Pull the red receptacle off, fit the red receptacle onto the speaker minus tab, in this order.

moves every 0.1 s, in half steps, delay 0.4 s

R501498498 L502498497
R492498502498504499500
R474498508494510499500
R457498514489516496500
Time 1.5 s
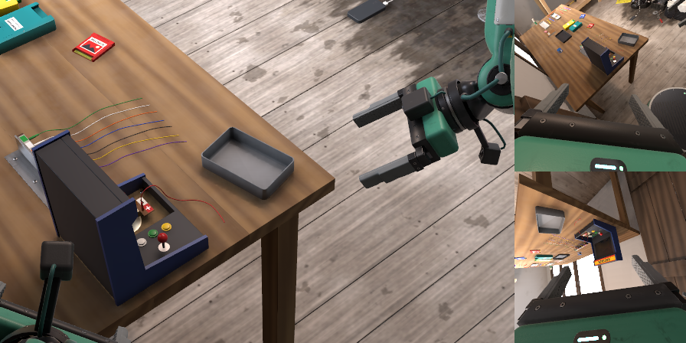C547 R532715457416555499500498400110e588619522 L449671362489564576591537482110e516679264

R445500519485522494500
R442500519482526494500
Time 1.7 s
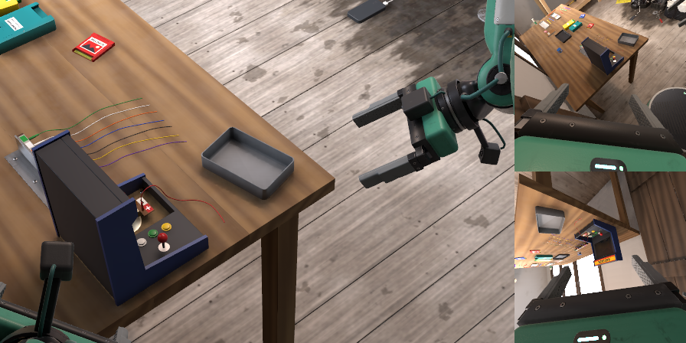C547 R532715457416555499499497400110e588619522 L449671362489564576591536482110e516679264

R444500520481528493500
R447500520479530492500
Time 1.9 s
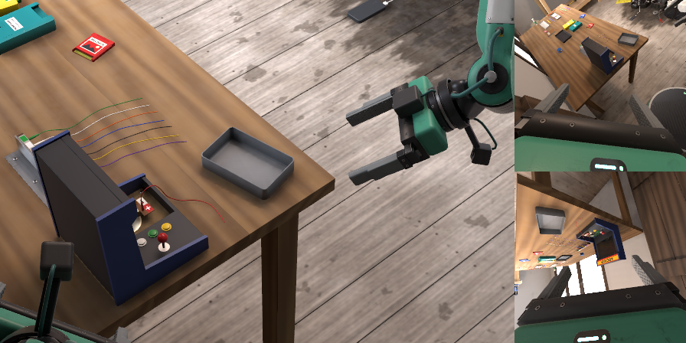C547 R528715458417556501494494400110e588620522 L449671362489564576591536482110e516679264

R449500519479530492496
R455502517479530492500
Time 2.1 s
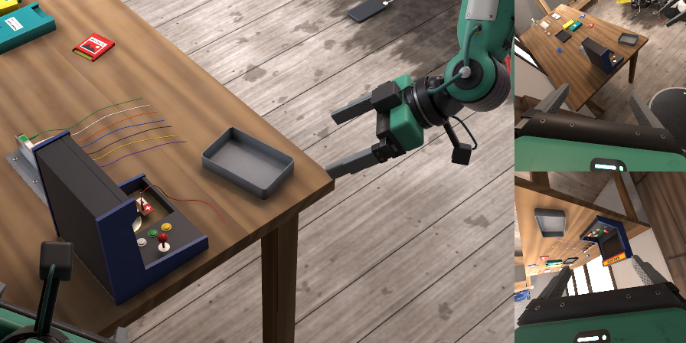C547 R521715461419558505485488402110e587620522 L449671362489564576591536482110e516679264

R456502516481530493497
R459502515481528493500
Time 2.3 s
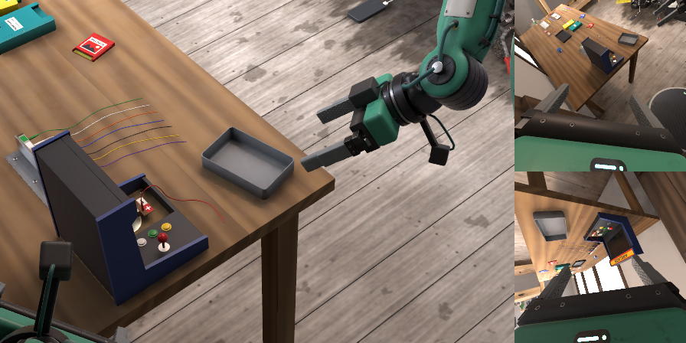C547 R515716463421561510474481405110e586621522 L449671362489564576591536482110e516679264

R460502516480528491496
R460502513479530492500
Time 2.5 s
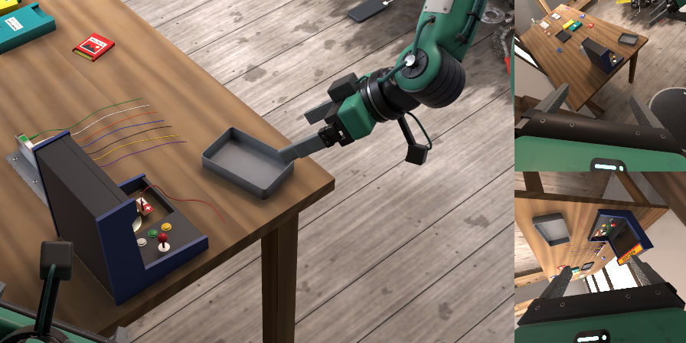C547 R510716465424563513465476409106e585623522 L449671362489564576591537482110e516679264

R461504512481530493496
R465504512481530493500
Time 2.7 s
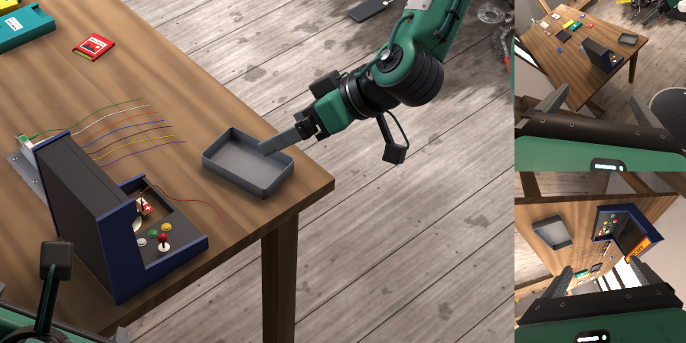C547 R504717467428567517452469418103e585625521 L449671362489564576591536482110e516679264

R465504512479530492495
R466504510479528492500
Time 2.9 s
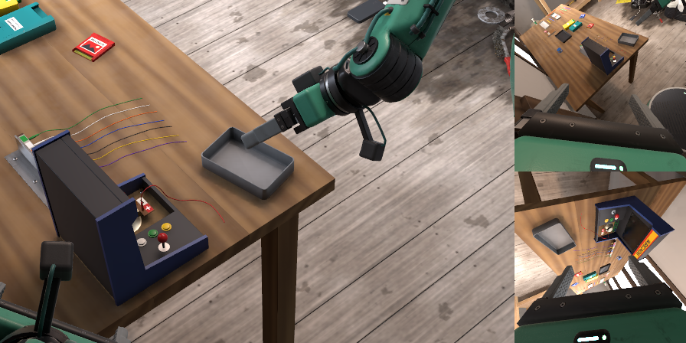C547 R499717469433571519442465427099e584627521 L449671362489564576591537482110e516679264

R466506510479530492496
R467506508481530493500
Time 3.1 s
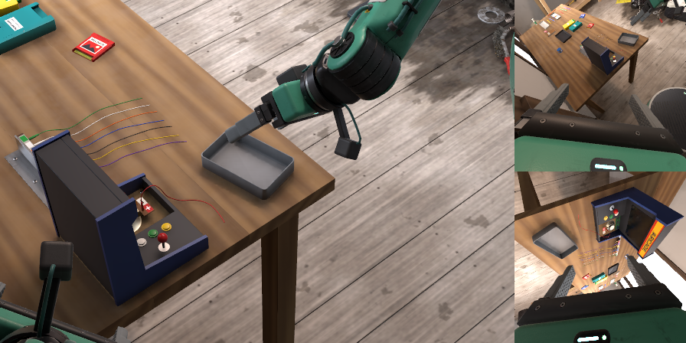C547 R494718471437574522433461437095e584631520 L449671362489564576591536482110e516679264

R469506509482528492495
R469508509480530491500
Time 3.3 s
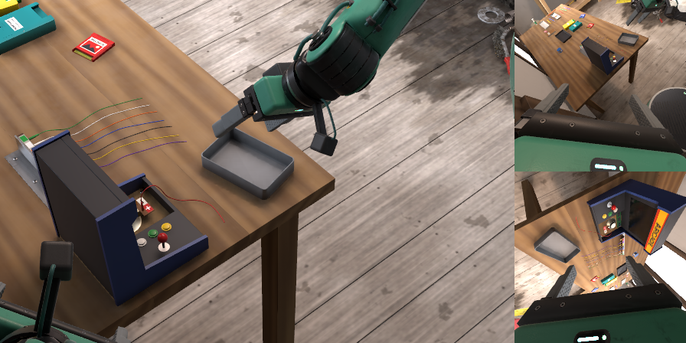C547 R490719472442578522425458449090e583635519 L449671362489564576591537482110e516679264

R468508507479530492495
R471508506481528493500
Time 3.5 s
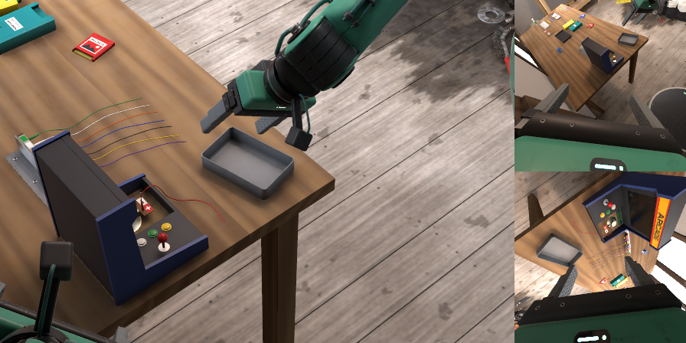C547 R486720474447582522418457462086e581638518 L449671362489564576591536482110e516679264

R471508506481528493495
R471510506479530492500
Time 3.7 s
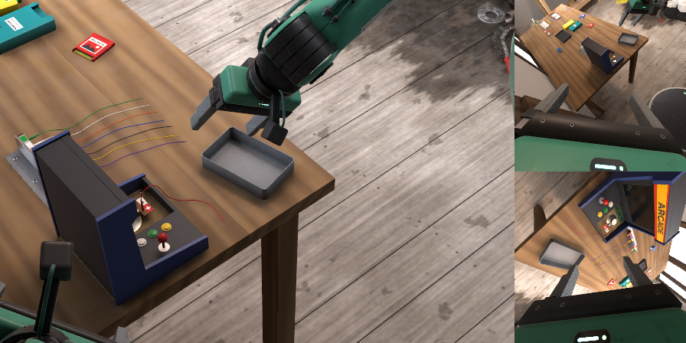C547 R483721475452585522413458474081e579642516 L449671362489564576591537482110e516679264

R469510505479530492496
R469510505481530493500
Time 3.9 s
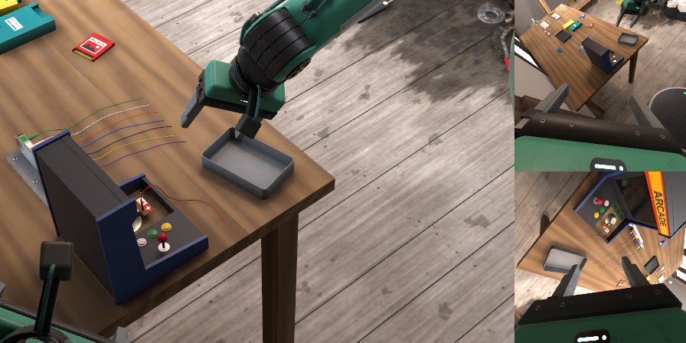C547 R479722476457588520410459488076e577646514 L449671362489564576591536482110e516679264

R472512504481530493496
R473514503479530492500
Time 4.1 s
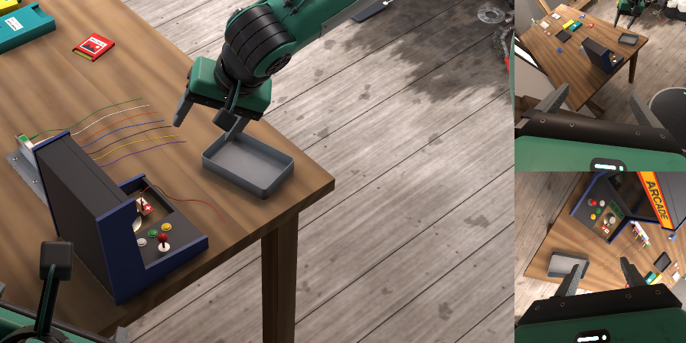C547 R475724477462591518408461502071e575650513 L449671362489564576591537482110e516679264

R473516503481530493496
R471518502481530493500
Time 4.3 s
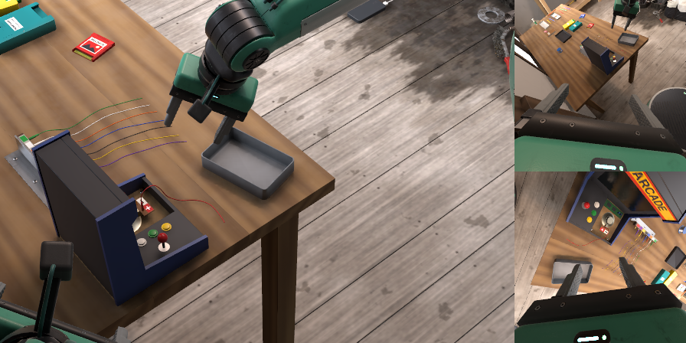C547 R472725478467593515408465515067e572654510 L449671362489564576591536482110e516679264

R471518502479530492500
R471520502481528493500
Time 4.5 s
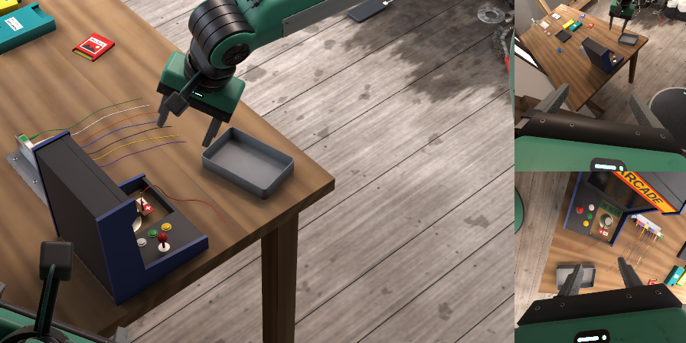C547 R468727478471595511409469529063e569657508 L449671362489564576591536482110e516679264

R472524500481528493497
R473530498479530492500
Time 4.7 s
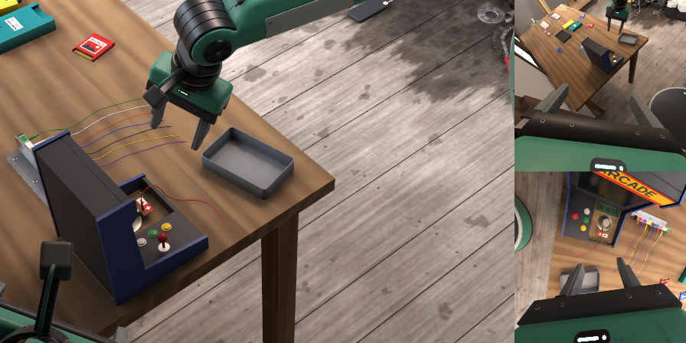C547 R465729479475597507413475542059e567661505 L449671362489564576591537482110e516679264

R473536498481530493500
R473542495484526495500
